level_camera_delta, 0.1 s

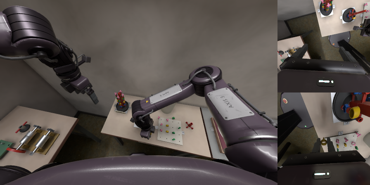R 76 659 171, 25 96 -9, 34 0 94, 21. L -246 352 258, 0 100 0, 87 0 -48, 110. Base. Camera 755, 0 78 62, 100 0 0

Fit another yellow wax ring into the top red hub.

R453485513499496499499 L500500500500500500500 B500500500
